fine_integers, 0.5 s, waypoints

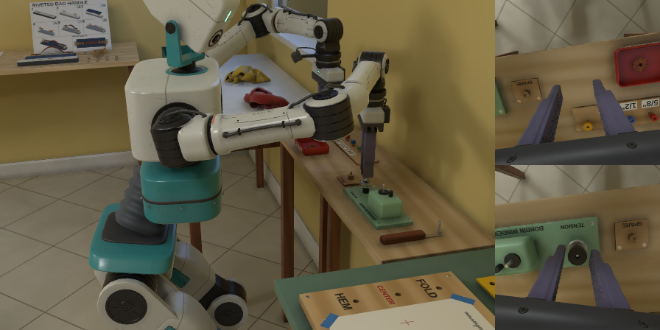R 496 -58 76, 0 0 -100, 13 99 0, 36. L 435 155 122, 0 0 -100, -14 99 0, 46. Base. Camera 127 -1373 648, 5 92 -38, 100 -7 -3
49556,-5759,7632,-1966,-31322,4,3603,43479,15536,12208,2169,-31328,-54,4579,0,0,0

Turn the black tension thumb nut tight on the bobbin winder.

49574,-5765,7704,9668,-29857,5,3,43507,15520,12215,2186,-31342,-9,4579,-8,0,1
